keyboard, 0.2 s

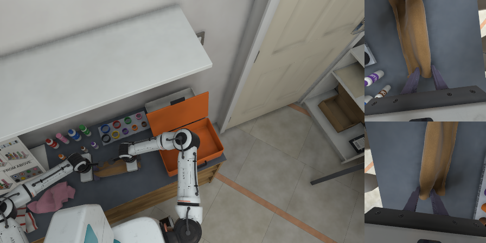R -252 1267 306, 0 100 0, -22 0 97, 36. L -459 1267 258, 0 100 0, 22 0 -98, 39. Base. Camera 1281, 0 91 40, 100 1 0

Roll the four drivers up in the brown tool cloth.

R> x4 L> x6
